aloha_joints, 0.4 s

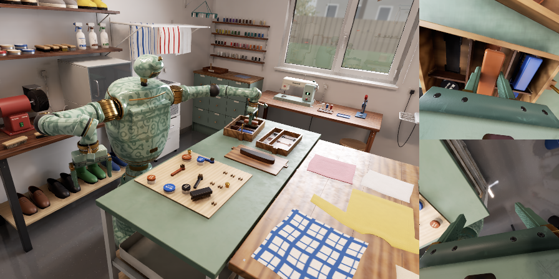R joints 131 81 -108 91 -131 128 -24, 432 -527 174, 1 0 -100, -21 -98 0, 110. L joints 95 80 -83 57 124 -111 26, 418 682 81, 1 0 -100, 22 -98 0, 35. Torso joints 286. Base. Camera 1270 -939 757, -54 73 -42, 78 62 7
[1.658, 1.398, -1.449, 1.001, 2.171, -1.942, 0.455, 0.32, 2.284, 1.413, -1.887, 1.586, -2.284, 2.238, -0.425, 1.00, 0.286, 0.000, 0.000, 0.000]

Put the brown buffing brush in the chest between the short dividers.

[1.581, 1.387, -1.465, 0.984, 2.152, -1.831, 0.394, 0.24, 2.285, 1.414, -1.887, 1.586, -2.284, 2.239, -0.426, 1.00, 0.286, 0.000, 0.000, 0.000]
